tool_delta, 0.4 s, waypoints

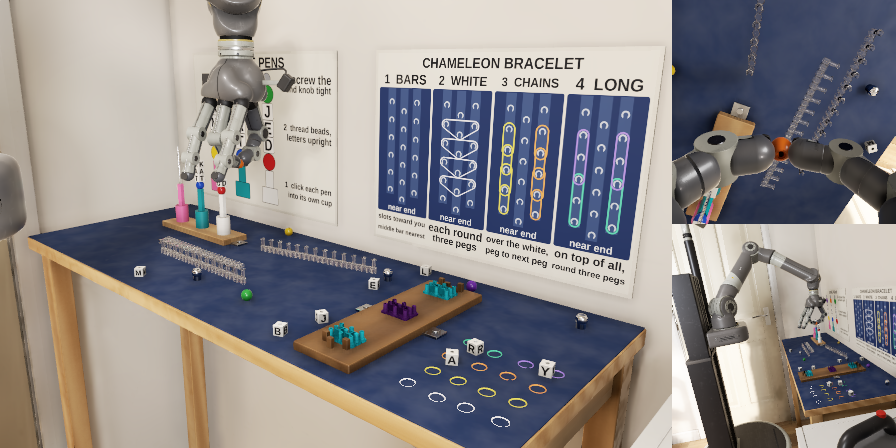R -166 174 1028, -1 100 -5, -40 -5 -92, 8, tips 0 -19 157, 30 107 171, 0 13 160, -30 101 173. Base. Camera 336, 0 26 97, 100 0 0

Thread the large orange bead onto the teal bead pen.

R403440471500501467492t500503498i500504498m500495498r500500500 B500500500
